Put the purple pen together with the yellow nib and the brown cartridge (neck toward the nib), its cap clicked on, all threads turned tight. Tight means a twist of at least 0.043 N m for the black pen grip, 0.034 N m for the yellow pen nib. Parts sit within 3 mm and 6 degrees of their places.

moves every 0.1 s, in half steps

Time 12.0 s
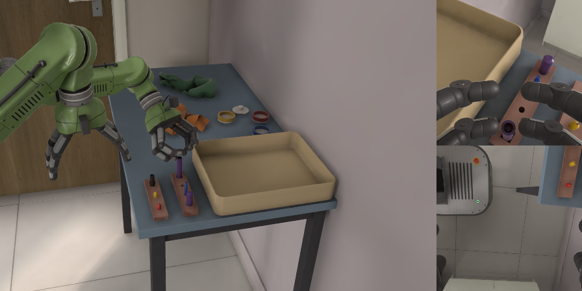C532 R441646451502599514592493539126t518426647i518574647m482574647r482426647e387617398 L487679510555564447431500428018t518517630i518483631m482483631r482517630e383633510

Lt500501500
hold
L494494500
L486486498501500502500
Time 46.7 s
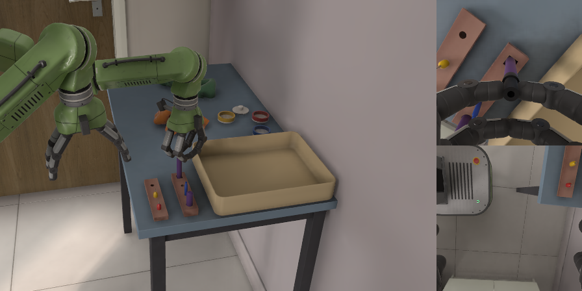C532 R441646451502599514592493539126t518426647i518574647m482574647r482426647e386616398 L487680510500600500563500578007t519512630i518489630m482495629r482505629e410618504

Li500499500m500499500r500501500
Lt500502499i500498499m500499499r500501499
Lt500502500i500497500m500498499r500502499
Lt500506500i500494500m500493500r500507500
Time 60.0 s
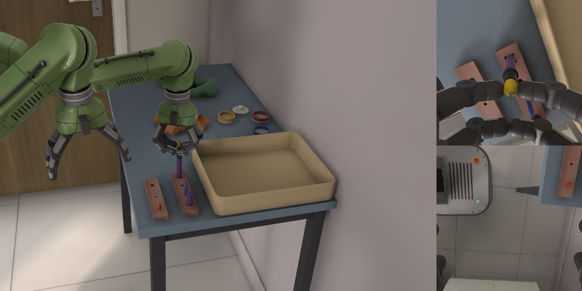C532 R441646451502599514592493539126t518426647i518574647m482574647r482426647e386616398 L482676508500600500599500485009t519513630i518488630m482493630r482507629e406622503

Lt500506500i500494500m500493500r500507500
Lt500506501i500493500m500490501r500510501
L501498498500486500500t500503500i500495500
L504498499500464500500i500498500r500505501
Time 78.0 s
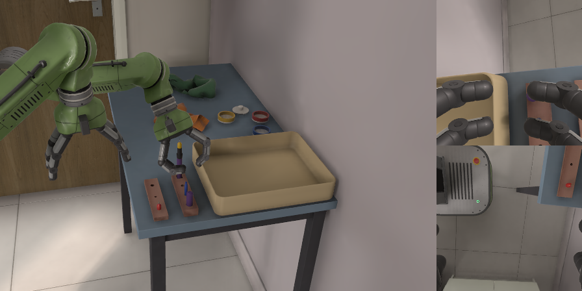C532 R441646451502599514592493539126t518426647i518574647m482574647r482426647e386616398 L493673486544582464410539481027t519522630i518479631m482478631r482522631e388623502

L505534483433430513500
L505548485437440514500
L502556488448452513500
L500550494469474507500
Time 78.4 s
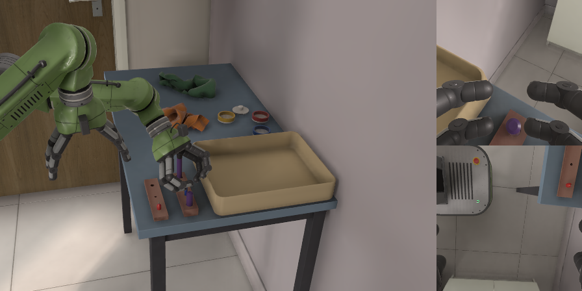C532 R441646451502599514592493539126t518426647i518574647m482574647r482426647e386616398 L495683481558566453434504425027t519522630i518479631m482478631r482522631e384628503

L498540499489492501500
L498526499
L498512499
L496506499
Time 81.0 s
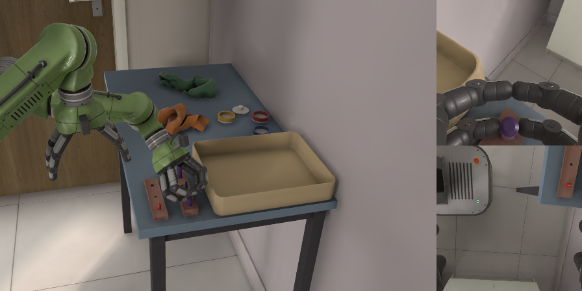C532 R441646451502599514592493539126t518426647i518574647m482574647r482426647e386616398 L496689481559564452437500423000t518508631i518496631m482486630r482515630e384629503

L498466501i500504498
L497450503
L495432509
L489416528
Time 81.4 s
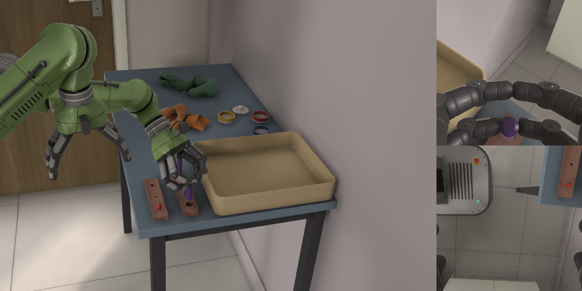C532 R441646451502599514592493539126t518426647i518574647m482574647r482426647e386616398 L496681482559564452437500423000t518508631i518496631m482486630r482515630e382627503

L485406550i500503498
L481408569
L477420581
L476436585t500499499
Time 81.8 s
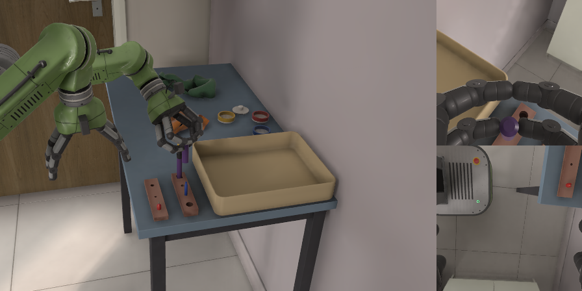C532 R441646451502599514592493539126t518426647i518574647m482574647r482426647e386616398 L491660496560564452437501422000t518508631i518496631m482486630r482515630e380622505

L479452577
L482472559
L488488538
L494498519
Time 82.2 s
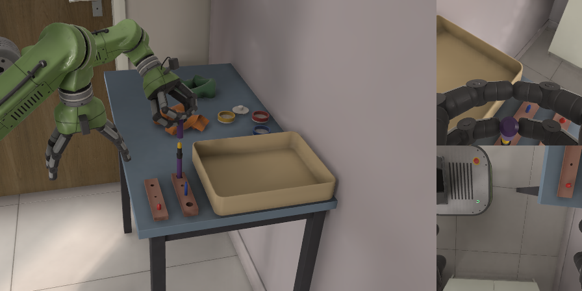C532 R441646451502599514592493539126t518426647i518574647m482574647r482426647e386616398 L488653509559564452437500423000t518509631i518496631m482486630r482515630e380619508

L496504507
hold
Li500502498
hold
hold
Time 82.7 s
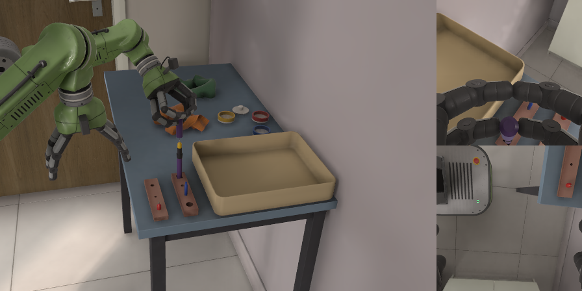C532 R441646451502599514592493539126t518426647i518574647m482574647r482426647e386616398 L487654510559564452437500423000t518509630i518496630m482486630r482515630e380619508

L499506498t500499499e500488500
L501512496
L499522496
L499530498
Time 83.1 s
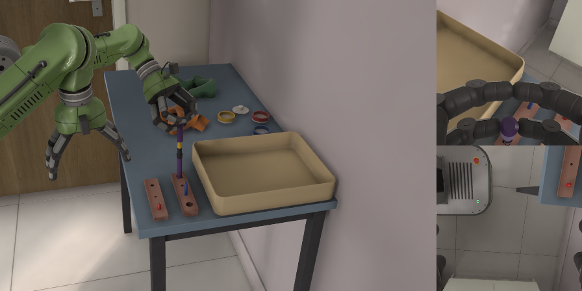C532 R441646451502599514592493539126t518426647i518574647m482574647r482426647e386615398 L488658510559564451437500423000t518509630i518496630m482486630r482515630e380618508

L498532499
L498534501
L498534501
L498530499
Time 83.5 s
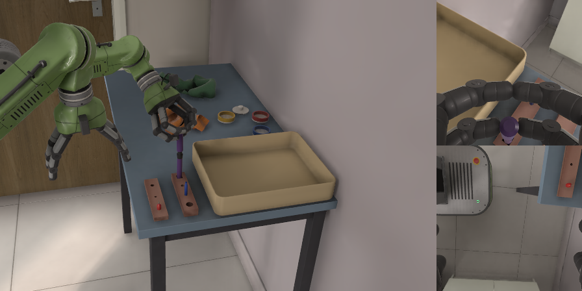C532 R441646451502599514592493539126t518426647i518574647m482574647r482426647e386615398 L488664510559564451437500423000t518509630i518496630m482486630r482515630e380621508

L498516499
L498504499
hold
hold
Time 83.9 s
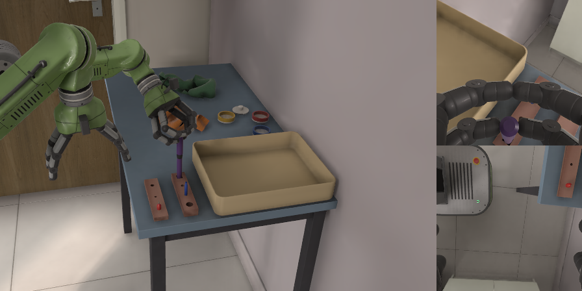C532 R441646451502599514592493539126t518426647i518574647m482574647r482426647e386615398 L488666510559564452437500423000t518509630i518496630m482486630r482515630e380621508

hold
L499502498509500511500m500503499
L501508498520500525500t500503500i500497500m500500499r500500499
L501518498533500542500t500511501i500487501m500495501r500505500
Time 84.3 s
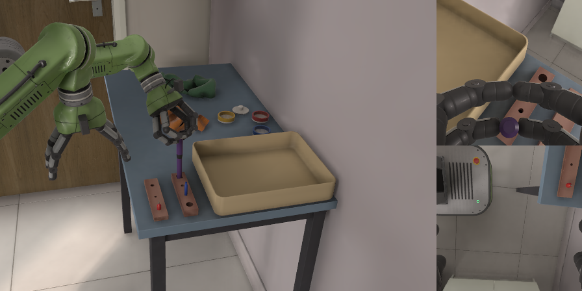C532 R441646451502599514592493539126t518426647i518574647m482574647r482426647e386615398 L488668510550576459437500423001t518511630i518494630m482485630r482515630e383619508

L498530499546500556500t500515501i500480501m500491501r500509501
L496538501554500564500t500512500m500491501
L494540506552500562500
L489544509540500546500r500502500
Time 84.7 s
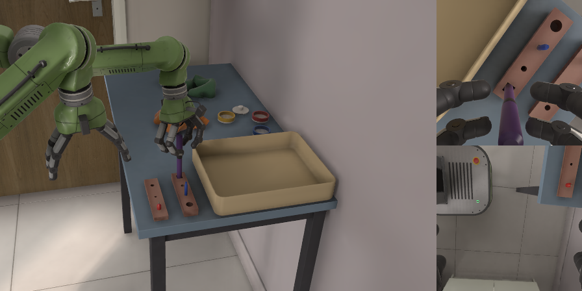C532 R441646451502599514592493539126t518426647i518574647m482574647r482426647e386615398 L486678512510599491437499423033t518525631i518476631m482476631r482523631e401611507

L484548510527500529500t500499500i500499500
L486544506512500514500t500499500
L493538502
L496532501
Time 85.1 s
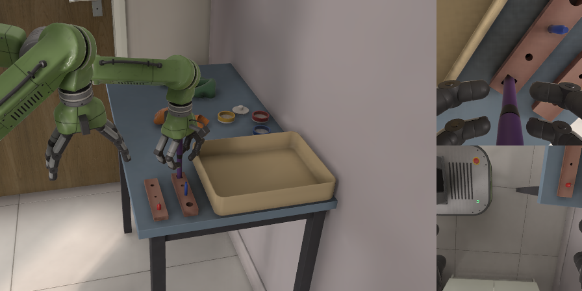C532 R441646451502599514592493539126t518426647i518574647m482574647r482426647e386615397 L484687513500600500437499423033t518524631i518476631m482476631r482524631e408611505

L498526499
L500522500
L496528499
L494536500
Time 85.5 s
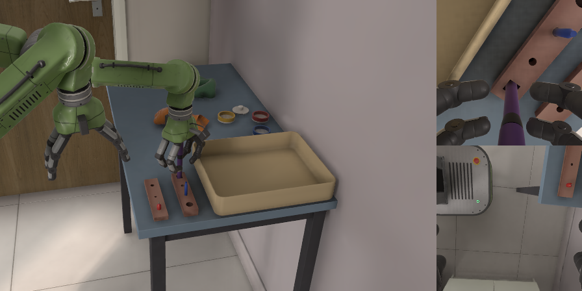C532 R441646451502599514592493539126t518426647i518574647m482574647r482426647e386615398 L485689513501600500437501423033t518524631i518476631m482476631r482524631e409612505

L492544500
hold
L487542500
hold
hold
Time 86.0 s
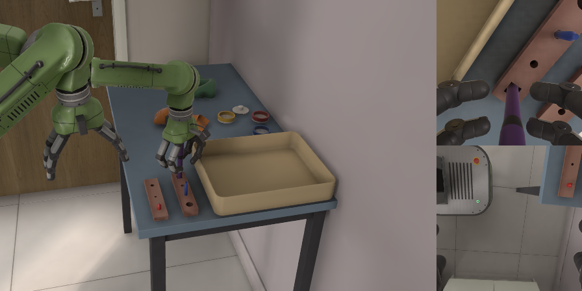C532 R440646451502599514592492539126t518426647i518574647m482574647r482426647e386616398 L485689513502600500437502423033t518524631i518476631m482476631r482524631e409612505

L487526500
R505500504 L485508500t500503500i500498499m500498500r500503500
L491484501t500508500i500492500m500492500r500509500
L496454501t500511506i500487508m500487508r500514508
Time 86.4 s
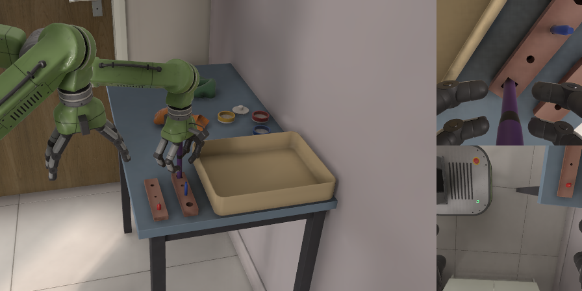C532 R441646451502599514592493539126t518426647i518574647m482574647r482426647e386616398 L484688513500600500437500423039t518527631i518473631m482473631r482527631e408612505

L498420499t500513512i500483515m500483515r500517515e494474498
L496400499t500516514i500482513m500482513r500517513e496468499
L494392498t500517509i500483507m500483507r500516507
L494394498t500517504i500484502m500484502r500516502
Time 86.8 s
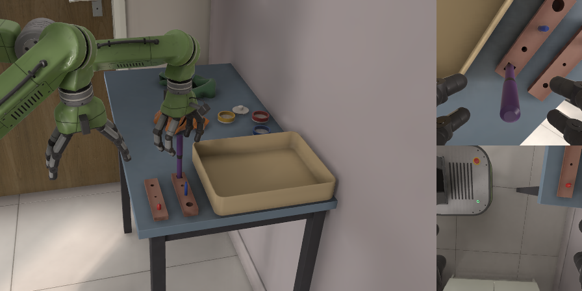C532 R441646451502599514592493539126t518426647i518574647m482574647r482426647e386615397 L484668513501600500437500423081t518547646i518450646m482451646r482549646e406605505

L489402495t500518501i500484501m500483501r500517501
L483414493t500519500i500483500m500483500r500517500e492468498
L477440493t500515500i500486500m500486500r500514500e489488497
L475466492t500507500e487502496
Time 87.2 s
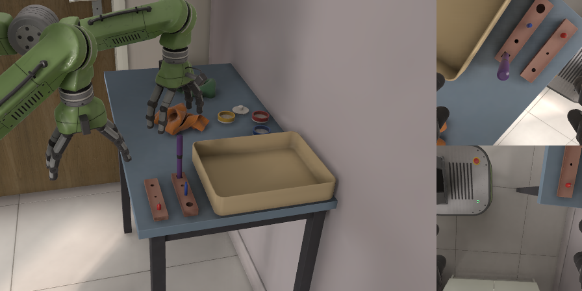C532 R441646451502599514592493539126t518426647i518574647m482574647r482426647e386615398 L480651512501600500437500423126t518571647i518429647m482429647r482571647e404599504

L481482492t500503499e492504498
L487492494e499504498
Lt500501500e501502498
hold
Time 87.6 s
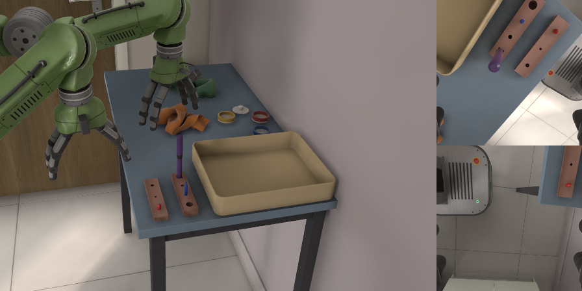C532 R441646451502599514592493539126t518426647i518574647m482574647r482426647e386615398 L478649511500600500437500423126t518574646i518426647m482426647r482574647e402600504

hold
hold
hold
hold
hold
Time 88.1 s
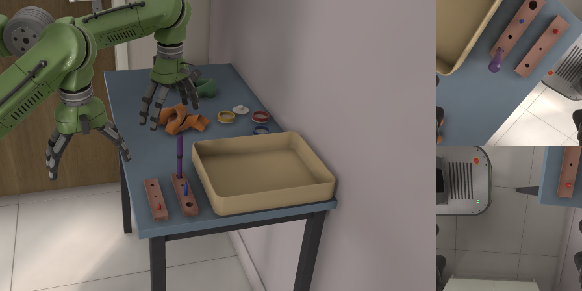C532 R441646451502599514592493539126t518426647i518574647m482574647r482426647e386615398 L478649511500600499437500423126t518574647i518426647m482426647r482574647e402600504

L496500501
hold
hold
L498498499
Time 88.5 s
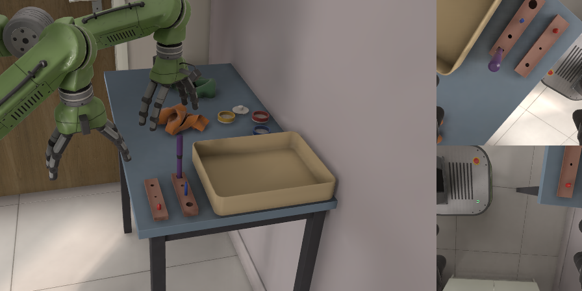C532 R441646451502599514592493539126t518426647i518574647m482574647r482426647e386615398 L478649511500600499437500423126t518574647i518426647m482426647r482574647e402600504

hold
hold
hold
hold
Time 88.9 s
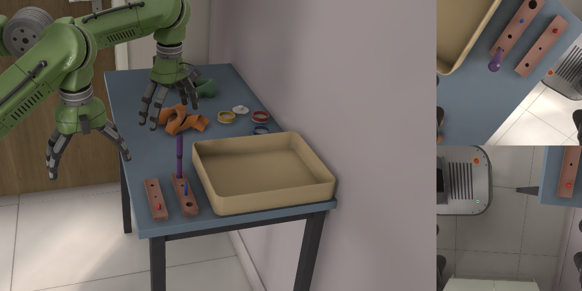C532 R441646451502599514592493539126t518426647i518574647m482574647r482426647e386615398 L478649511500600499437500423126t518574647i518426647m482426647r482574647e402600504

hold
hold
hold
hold
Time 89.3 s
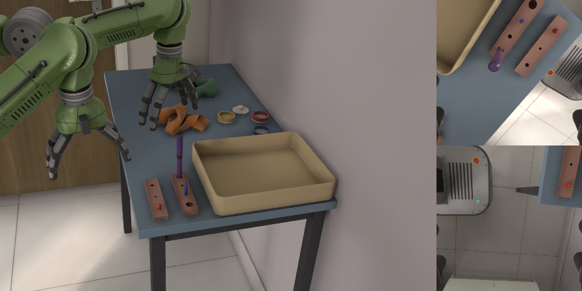C532 R441646451502599514592493539126t518426647i518574647m482574647r482426647e386615398 L478649511500600499437500423126t518574647i518426647m482426647r482574647e402600504

done
